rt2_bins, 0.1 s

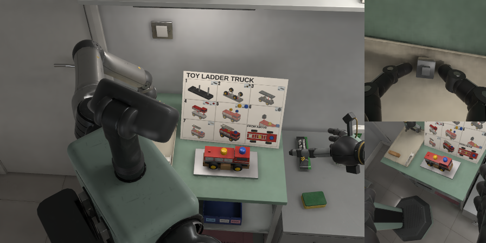R 549 -107 512, -9 78 -61, 97 -8 -24, 126, tips 0 -75 145, 23 74 147, 0 74 147, -23 74 147. L 419 620 29, 17 25 -95, 83 -56 0, 33, tips 0 26 145, 23 -103 129, 0 -24 146, -23 -102 130. Base. Camera -109 -486 1443, 34 54 -77, 83 -56 -3

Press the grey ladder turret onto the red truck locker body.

0 128 128 128 128 128 128 0 128 128 128 128 128 128 128 128 128 128 128 128 128 128 128 128 128 128 209 128 128 128 128 128 128 128 128 128 128 128 128 128 128 128
